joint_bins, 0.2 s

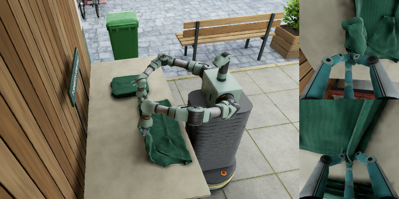R joints 101 37 -118 82 -102 83 -148, 571 -268 826, 1 0 -100, 97 -26 1, 2, tips 0 -9 144, 8 5 144, -7 4 144. L joints 117 29 -118 74 -96 92 -146, 617 216 991, 14 0 -99, -92 -38 -13, 1, tips 0 10 144, 5 -5 143, -5 -5 143. Torso joints 281. Base. Camera 700 1183 2117, -10 -75 -65, -99 17 -4

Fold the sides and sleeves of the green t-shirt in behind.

128 128 128 129 128 129 128 0 128 112 138 146 138 143 111 138 143 128 128 128 128 128 128 128 37 128 128 128 128 128 128 128 128 128 128 128 128 128
